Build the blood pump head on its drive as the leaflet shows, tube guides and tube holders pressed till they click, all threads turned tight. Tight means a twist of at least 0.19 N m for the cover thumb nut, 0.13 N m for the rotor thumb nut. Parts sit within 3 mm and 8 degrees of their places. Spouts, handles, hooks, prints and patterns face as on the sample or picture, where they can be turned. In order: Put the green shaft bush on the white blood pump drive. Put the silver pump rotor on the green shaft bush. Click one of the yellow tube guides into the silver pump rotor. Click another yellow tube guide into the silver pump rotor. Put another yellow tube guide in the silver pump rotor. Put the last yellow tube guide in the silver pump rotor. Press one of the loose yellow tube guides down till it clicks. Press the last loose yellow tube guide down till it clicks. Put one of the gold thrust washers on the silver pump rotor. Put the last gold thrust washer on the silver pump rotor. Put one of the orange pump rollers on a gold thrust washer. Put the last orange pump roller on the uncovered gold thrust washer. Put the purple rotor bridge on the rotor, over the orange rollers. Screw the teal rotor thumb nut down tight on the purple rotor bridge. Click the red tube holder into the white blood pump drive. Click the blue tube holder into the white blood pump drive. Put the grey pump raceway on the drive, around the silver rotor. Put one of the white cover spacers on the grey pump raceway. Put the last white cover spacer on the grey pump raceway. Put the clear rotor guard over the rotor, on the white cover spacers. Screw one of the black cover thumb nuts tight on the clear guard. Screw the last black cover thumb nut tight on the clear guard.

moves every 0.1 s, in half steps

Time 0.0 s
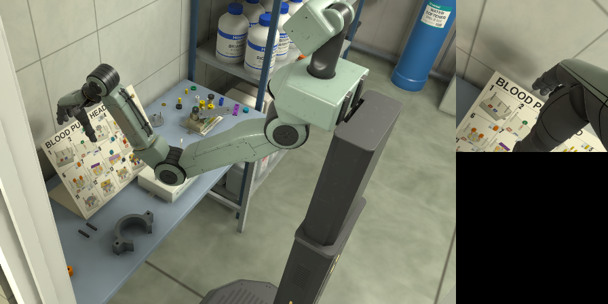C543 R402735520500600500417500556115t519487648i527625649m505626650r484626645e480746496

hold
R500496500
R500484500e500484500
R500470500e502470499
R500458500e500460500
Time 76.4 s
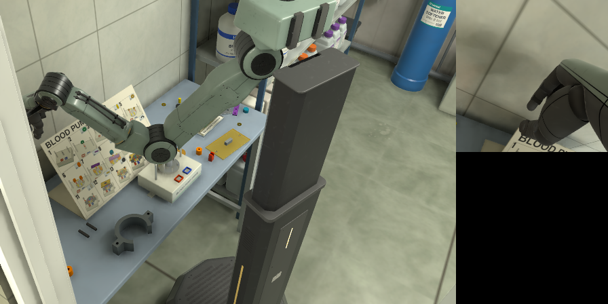C543 R374729507493600505425491565009t520536649i521576650m508552589r486549580e469728501

hold
R485518496t500499500
R473534486500498500500
R463552475500492500500
R456568469502490501500
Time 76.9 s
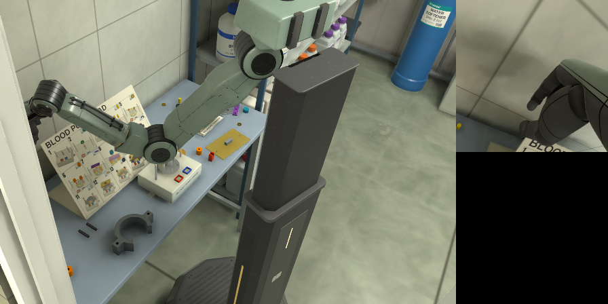C543 R369736504494600505423492563010t520536649i521576650m508552589r486549580e469728501

R450578470500488503500
R450584472500488503500
R455586473500488503500
R457588473500488503500
R461590476500488503500
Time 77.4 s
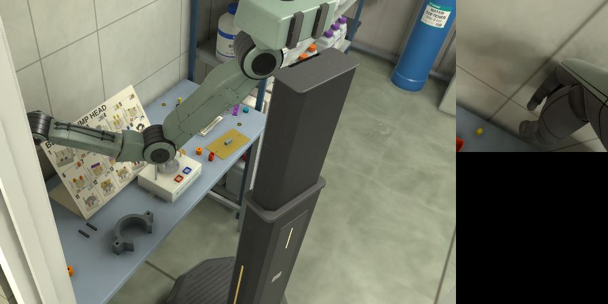C543 R355759497493600505416491554010t520535649i521576650m508552589r486549580e468727499

R466592478500486503500
R471596482499486502500
R474598487497488503500
R480596489499490504500
R488592493500490503500
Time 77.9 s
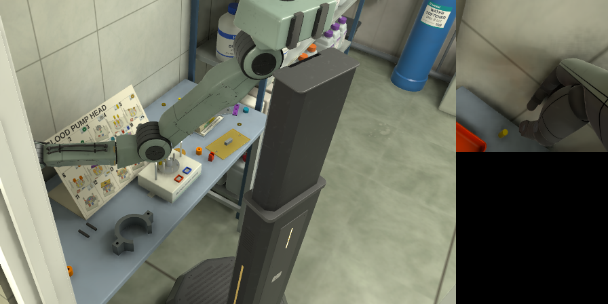C543 R347786492492600505411491544010t520535649i521576650m508552589r486549580e465723499

R493574496500492503500
R497552500
R497528503m500501501
R497508503
R499500502m500501502
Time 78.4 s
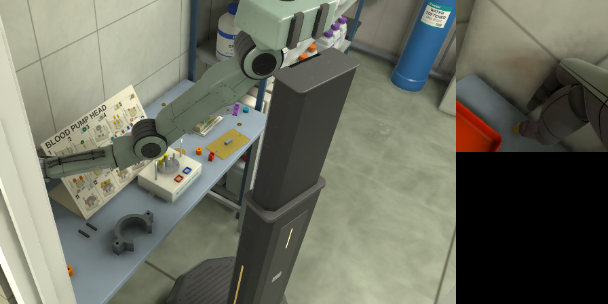C543 R347798491490599505409489541010t520536649i521576650m508552589r486549580e462721498

hold
R497500503500498497500m500501502
R499502502506490492500m500502501
R502506501513484490500
R504510498517480488500
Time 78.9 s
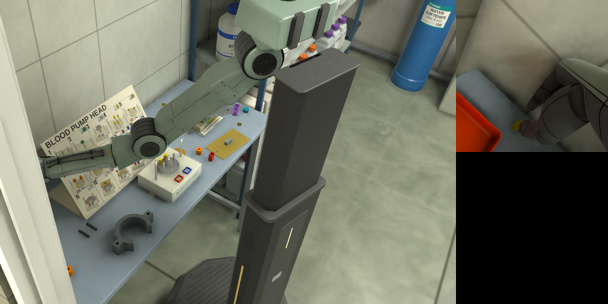C543 R347799491493599509407491535010t520536649i521576650m508553589r486549580e461720498

R504512498517480488500
R501518498512486492500
R503524500
R501522498501498498500m500499500
R500518500
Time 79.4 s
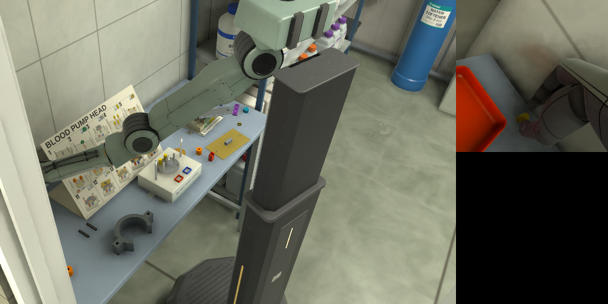C543 R348805491498598518403494524011t520536649i521576650m508553590r486549580e456713496

R500508500m500499499
hold
hold
hold
hold
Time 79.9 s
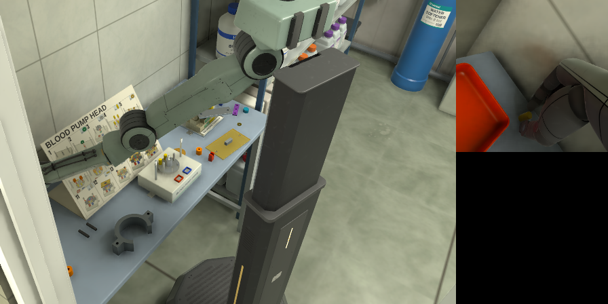C543 R348806491498598518403494524010t520536649i521576650m508553590r486549580e454711495

R500500497
hold
hold
R502500501499500502500
hold
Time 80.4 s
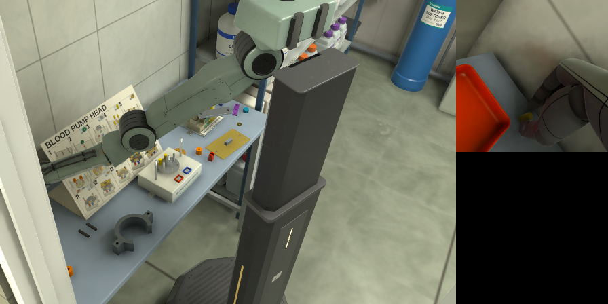C543 R348806491498598518403493524010t520536649i521576650m508553590r486549580e455712495

hold
Rt500501500i500498500
Rt500505500i500495500
hold
Rt500504500i500495500
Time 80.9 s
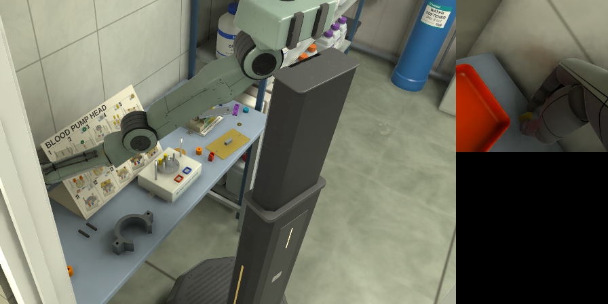C543 R348806491498598518403493524004t520539649i521572650m508552589r486549580e455712496

Rt500504500i501495500
Rt500504500i501495500
Rt500501500i500498500
Rt501506498i501493498m500500499r500500499
Rt501512496i502488495m500499496r500500496
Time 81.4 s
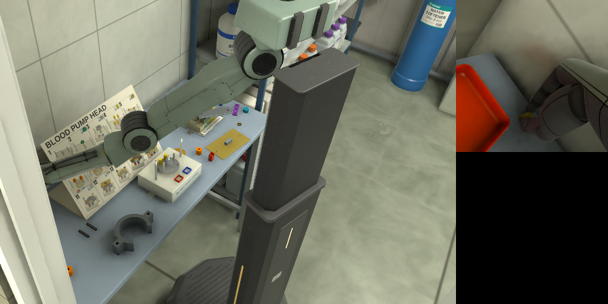C543 R348805491497598518403493524001t520541649i522569651m508552589r486549580e455712496

Rt501515495i502485494
R500498500m500500496r500500496
R501484498t502515495i503485495m500500496r500500497
R503470497m500500496r500500497
R509464495500502500500m500500496r500501497
